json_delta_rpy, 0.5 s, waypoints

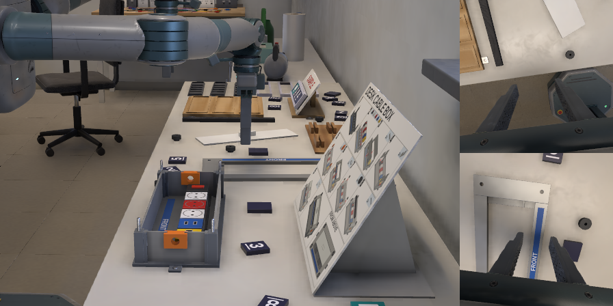R 670 14 70, 0 -1 -100, -2 100 -1, 50. L 444 337 179, 0 0 -100, 0 -100 0, 70. Base. Camera 670 -1714 533, -2 96 -28, 100 2 0

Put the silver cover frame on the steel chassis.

{"right": {"position": {"x": 66.7, "y": 6.0, "z": -32.9}, "rotation": {"roll": 0.2, "pitch": -0.3, "yaw": 1.6}}, "left": {"position": {"x": 0.0, "y": -0.3, "z": 0.1}}}
